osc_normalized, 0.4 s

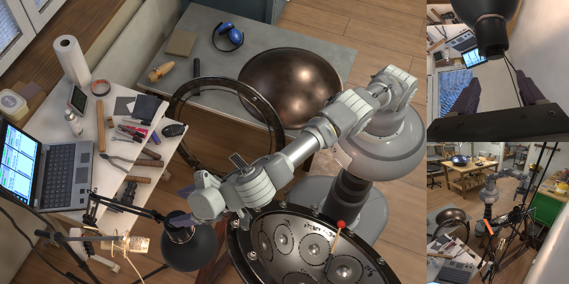R 766 185 1354, 67 -35 -65, 52 85 7, 66. Camera 828 650 2384, -17 -50 -85, -93 36 -3

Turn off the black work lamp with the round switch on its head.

[0.002, -0.002, -0.005, 0.000, 0.000, 0.000, -0.40]
